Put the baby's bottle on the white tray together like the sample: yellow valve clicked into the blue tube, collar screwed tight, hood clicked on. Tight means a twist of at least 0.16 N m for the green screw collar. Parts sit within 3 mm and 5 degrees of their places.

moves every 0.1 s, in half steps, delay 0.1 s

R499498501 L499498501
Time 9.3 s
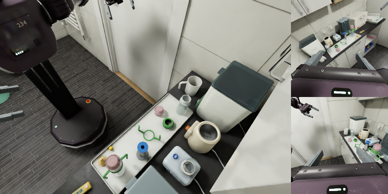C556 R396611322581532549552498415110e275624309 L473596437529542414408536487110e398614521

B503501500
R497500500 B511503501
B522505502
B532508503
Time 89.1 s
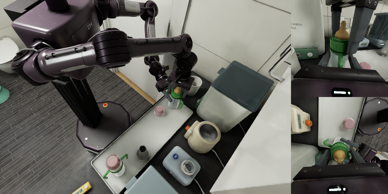C556 R544662366500600499403500523070e476570336 L545673364549518415413500450057e506616484

R496500498501398501500e503506506
R496498498500398500500e503504506
R496498498500398500500e503504506
R497498500500398500500e501504507
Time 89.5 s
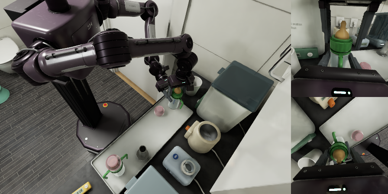C556 R544662366500600499410499456070e476569337 L545673364549517415413500450057e506616484

R497500500500398500500e503508506
R496492498500420500500
R496480498500462500500
R494460497
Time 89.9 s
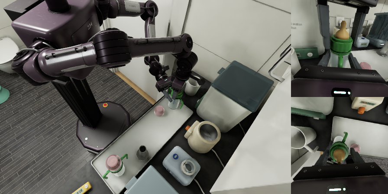C556 R544660366500600499457499410070e475568337 L545673364549518415413500450057e506616484

R492440494500500497500
R482436490500496494500
R466450482499488493500
R453470471497482489500
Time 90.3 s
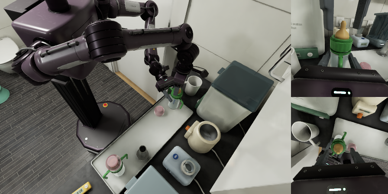C556 R541649365503600499459500409070e470559331 L545673364549517415413499450057e506616484

R440490463496476482500
R433504459495472480500
R432512460496472482500
R441526470496474482500
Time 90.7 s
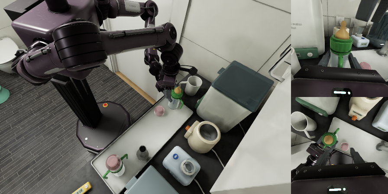C556 R529648356517599497478501402070e459553312 L545673364549518415413500450057e506616484

R455546482498478483500
R472568494499482487500
R489586503497486491500
R497588506497488491500
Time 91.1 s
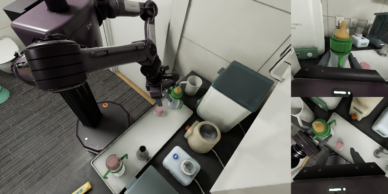C556 R521663353529596499495501400070e458558305 L545673364549518415413500450057e506616484

R498576507499490493500e528552495
R497554506500494494500e521550491
R497528503e512532492
R497510500500498497500
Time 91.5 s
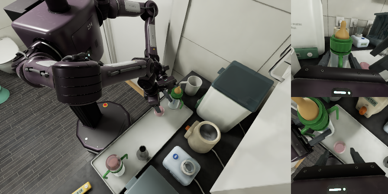C556 R521675354533595500500500400070e463567304 L545673364549518415413500450057e506616484

hold
hold
R497498500
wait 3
R499498501
hold
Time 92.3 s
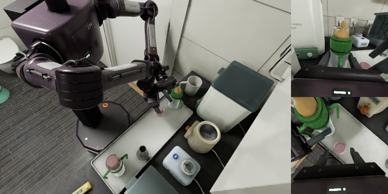C556 R521676354533594500501500400070e463567304 L545673364549517415413500450057e506616484

hold
hold
R504510499
R511522497e513530499
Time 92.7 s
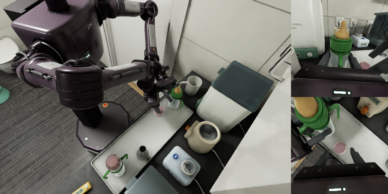C556 R522678355533594500501500400070e463568304 L545672364549517415413500450057e506616484

R511536497e517546498
R507546496499502501500e518544502
R503546497e517538506
R500538500e510536499
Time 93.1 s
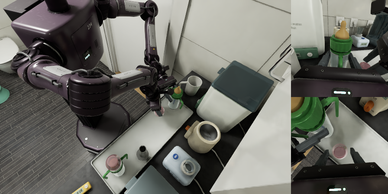C556 R524686354532595500500500400070e467577304 L545673364549518415413500450057e506616484

R497524500e504534493
R496512498e500524492
Re499514493
hold
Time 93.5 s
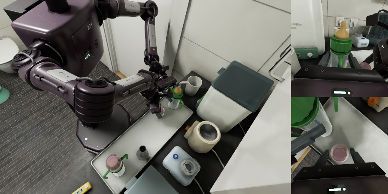C556 R524690354533594500500500400070e467582303 L545673364549517415413500450057e506616484

hold
R497500500500500500492
hold
hold
R499498499501500499492
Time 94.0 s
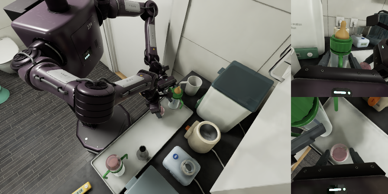C556 R524690354533595500500500400062e467582303 L545673364549517415413500450057e506616484

R499498499501500499492
R497498500500500500492
hold
hold
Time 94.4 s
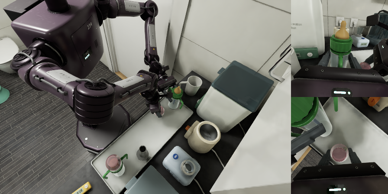C556 R524690354533594500500500400056e467582302 L545673364549517415413500450057e506616484

R499498499500500500492
hold
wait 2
R497486500
R497468500
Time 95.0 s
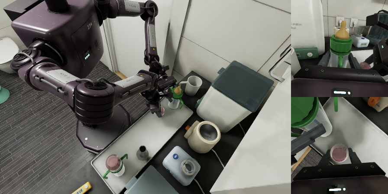C556 R524689354533594500500500400056e467582302 L545673364549517415413500450057e506616484

R494444500
R494422500
R494406500
R496398498e475444497
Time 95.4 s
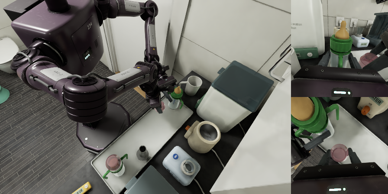C556 R523673354533594500500500400056e462573300 L545673364549517415413500450057e506616484

R501398501500498500500e476444504
R507400507
R518406510500496500500
R531414515499492501500
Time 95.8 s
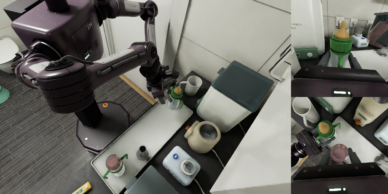C556 R525651356533594501502500400056e457562301 L545673364549517415413500450057e506616484

R546434525499490501500
R559456533500488500500
R563484534501486499500
R560508531501488499500
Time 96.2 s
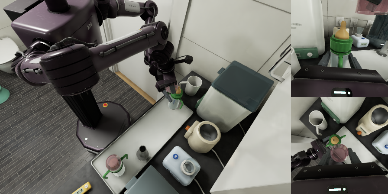C556 R538641362532595504511500401056e462559310 L545673364549517415413500450057e506616484

R543528522499492499500
R524538513500494497500
R507538504
R499530499
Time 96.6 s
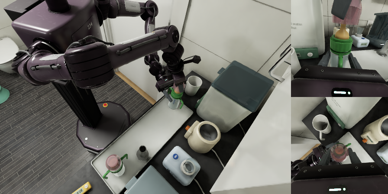C556 R545650366533594505516500401056e467564315 L545673364549518415413500450057e506616484

R496520498500500500500
R497508500
R497502500
hold
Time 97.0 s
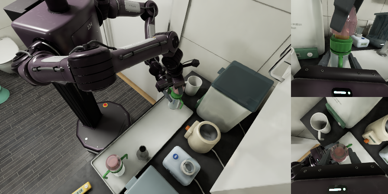C556 R545652366532594505516500401056e468565315 L545673364549517415413499450057e506616484

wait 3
R496500498
R497502500
R497504500
R497506500
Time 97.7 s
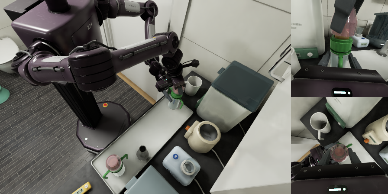C556 R545652366532594505516500401056e468566315 L545673364549517415413500450057e506616484

R496508498e503500506
R496508498
R497506500
R497508500
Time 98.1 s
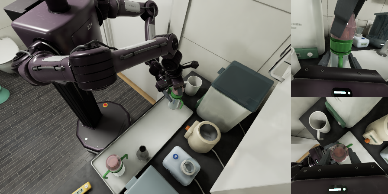C556 R545654366532594505516500401056e469566315 L545673364549517415413500450057e506616484

R497506497
R497506497
R496506498
R496506498
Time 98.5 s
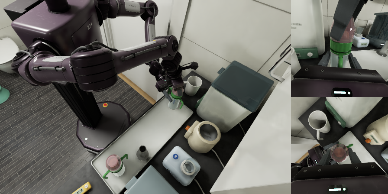C556 R545656366533594505516500401056e469566315 L545673364549518415413500450057e506616484

hold
hold
R496500498
R496496498
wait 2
R496494498
R496496498 L497498500500500500521
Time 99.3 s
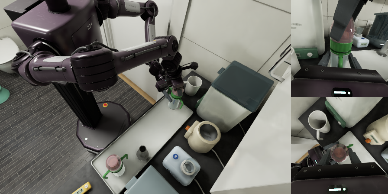C556 R545655366533594505516500401056e469566315 L545672364549517415413499450057e506616484

R496500498
R496502498501500501520
L496498504
R496500498500500500500 L490498512
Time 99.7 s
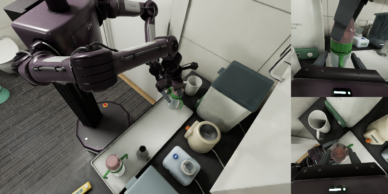C556 R545656366532595506516500401061e469566315 L545672365549517415413499450078e506616485

R496492498 L482496525
R493478498 L475492535
R484458498 L472488543
R475446497 L468484550
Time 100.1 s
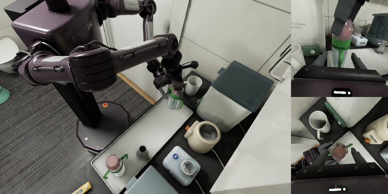C556 R543651366532595505516500401076e467564314 L541671372549518415413499450078e502614492

R459442492 L465478556
R444446490 L465472556
R430454487 L469472549
R424462487 L475476538
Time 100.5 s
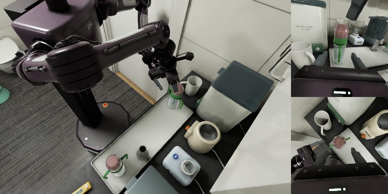C556 R532639364533594505516500401076e459558307 L534666384549518415413499450078e493609504

R434472489 L485484522e474494525
R446482490 L493492510
R466490494
R486494497 L497498500
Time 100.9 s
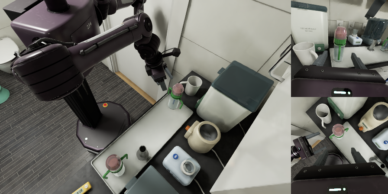C556 R520635362533594505516500401076e453555301 L532664388549518415413499450078e489608507

R493496498
hold
hold
hold
